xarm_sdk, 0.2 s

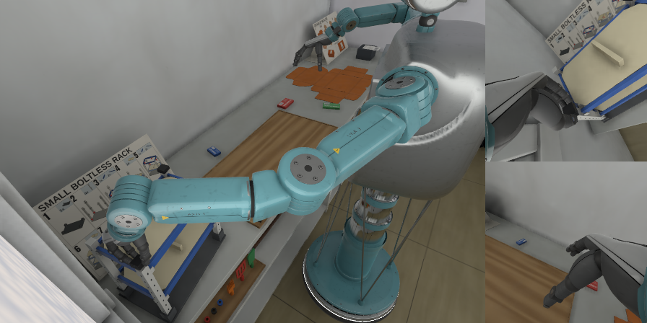R 412 -301 354, 8 39 -92, 99 -15 2, 96, tips 15 -12 123, 21 106 124, 4 106 125. L 459 693 300, -16 4 -99, -98 -14 16, 22, tips 12 -24 124, 21 -60 125, 4 -62 124. Base. Camera 77 848 835, 39 -65 -65, -88 -47 -6
right.set_servo_cartesian([411.6, -301.1, 353.8, 178.9, -23.5, 81.7])
right.set_gripper_position(850)
right.move_thumb(15.1, -12.0, 123.1)
right.move_index(21.2, 105.6, 124.3)
right.move_middle(4.1, 106.3, 125.3)
left.set_servo_cartesian([458.6, 693.3, 299.5, 171.0, 3.6, -82.2])
left.set_gripper_position(198)
left.move_thumb(12.4, -23.9, 123.5)
left.move_index(20.8, -60.5, 125.2)
left.move_middle(4.2, -62.0, 124.0)
base.move(0.0, 0.0, 0.0)

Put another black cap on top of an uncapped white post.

right.set_servo_cartesian([411.5, -301.1, 353.8, 178.9, -23.5, 81.7])
right.move_thumb(15.0, -12.0, 123.1)
left.set_servo_cartesian([457.6, 693.5, 296.5, 171.0, 3.6, -82.2])
left.set_gripper_position(68)
left.move_thumb(13.2, -36.4, 120.6)
left.move_index(20.4, -53.1, 122.9)
left.move_middle(4.5, -56.1, 121.6)
base.move(0.0, -0.2, 0.0)
